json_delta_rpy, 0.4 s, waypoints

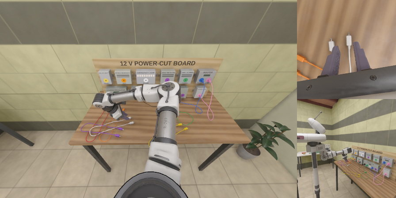R 690 183 893, 25 -44 -86, -88 -48 -1, 27. Base. Camera 255 5 1434, 76 4 -65, 6 -100 0

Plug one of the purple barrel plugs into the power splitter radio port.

{"arm": {"position": {"x": -47.4, "y": 75.4, "z": -15.5}, "rotation": {"roll": 0.6, "pitch": 0.5, "yaw": -20.1}}}
